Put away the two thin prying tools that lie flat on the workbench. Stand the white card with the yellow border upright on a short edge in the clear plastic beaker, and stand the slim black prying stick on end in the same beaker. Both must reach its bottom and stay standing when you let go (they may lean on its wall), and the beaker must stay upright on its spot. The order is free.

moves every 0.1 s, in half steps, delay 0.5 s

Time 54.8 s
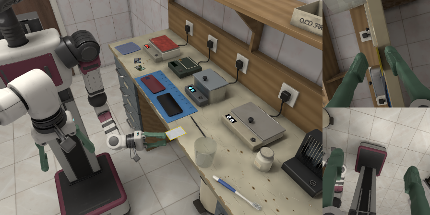C542 R435623343500600500410500456100e383587366 L495701423600500503500600500031e416679472

hold
L498500498500500500480
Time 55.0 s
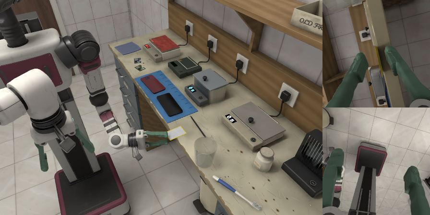C542 R435623343500600500410500456100e383587366 L498701425600500503500600500031e418679472

hold
hold
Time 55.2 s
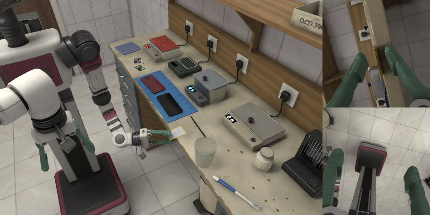C542 R435623343500600500410500456100e383587366 L502701427600500503500600500030e421679474

hold
L500498500
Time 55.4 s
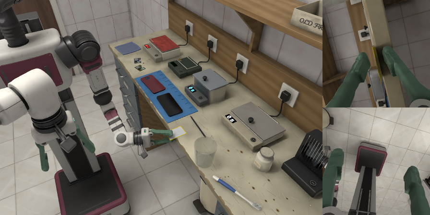C542 R435623343500600500410500456100e383587366 L502701427600500503500600500020e421679474

hold
hold
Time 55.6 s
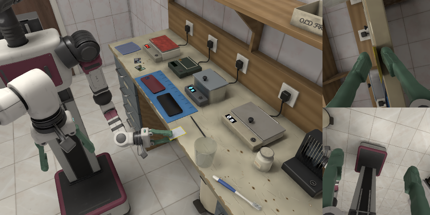C542 R435623343500600500410500456100e383587366 L502701427600500503500600500016e421679474

hold
L502476500498498502500
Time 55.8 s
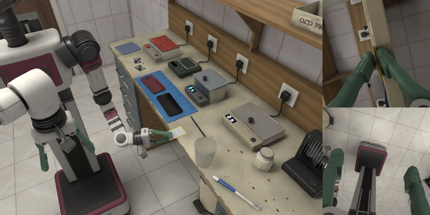C542 R435623343500600500410500456100e383587366 L502702427600500503500600500000e421679474

L505450497497498507500
L510432488492494512500
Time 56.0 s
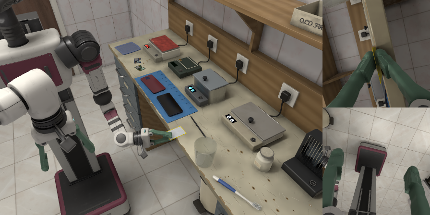C542 R435623343500600500410500456100e383587366 L502701427600500503500600500000e421679474

L514420479483488518500
L521416471473482526500
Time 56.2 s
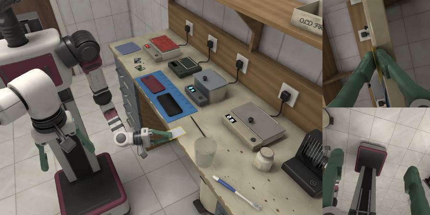C542 R435623343500600500410500456100e383587366 L502701427600500503500600500000e421679474

L524418467466480531500
L526426466460484537500
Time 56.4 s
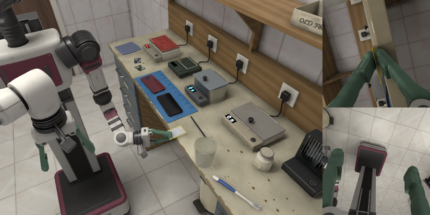C542 R435623343500600500410500456100e383587366 L503698427600502504498600499000e420679475

L528434468457488537500
L527440472456496533500
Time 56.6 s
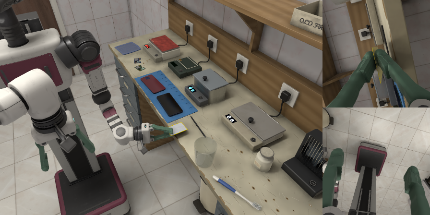C542 R435623343500600500410500456100e383587366 L504690425599508506492600495000e420679472

L524448477453502530500
L521458483454506526500
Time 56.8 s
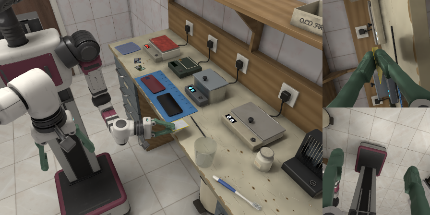C542 R435623343500600500410500456100e383587366 L507680422597520511482597482000e424679463

L522466485457510521500
L522474485461510520500
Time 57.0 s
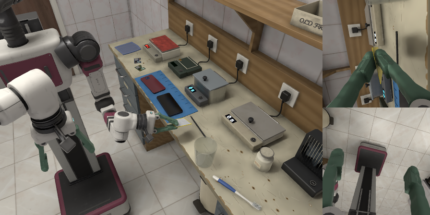C542 R435623343500600500410500456100e383587366 L509674419594532512473592470000e428679460

L521480483468508523500
L520482480477506525500
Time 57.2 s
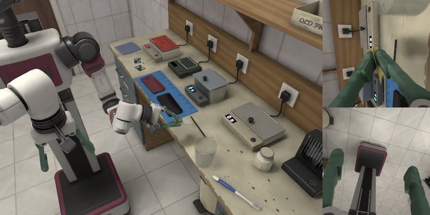C542 R435623343500600500410500456100e383587366 L512667416589545507462581455000e439677454

L522484477481500528500
L527484474484494534500
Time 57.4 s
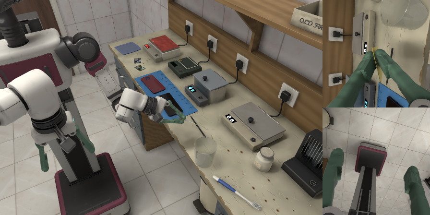C542 R435623343500600500410500456100e383587366 L514663414584554496454567442000e449674456

L531484469485488538500
L536488464484480544500
